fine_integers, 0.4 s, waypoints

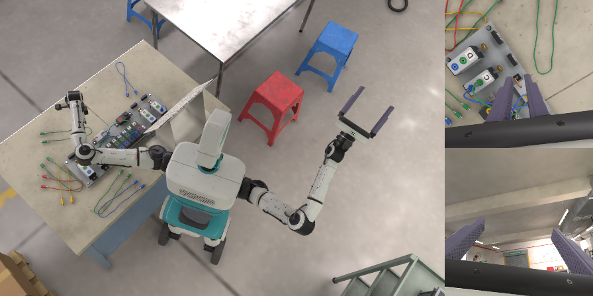R 382 -535 861, 74 -25 63, -13 -96 -23, 128. L 152 718 188, -10 6 -99, 75 66 -4, 22. Base. Camera -581 -115 1995, 44 5 -90, 31 -94 10
38193,-53470,86118,12828,-4215,28111,12800,15164,71767,18797,-12559,-27502,-142,2244,0,0,0

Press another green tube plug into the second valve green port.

38210,-53459,86106,12829,-4219,28110,12800,11160,82652,16185,-10938,-24056,-3602,2244,1,1,0
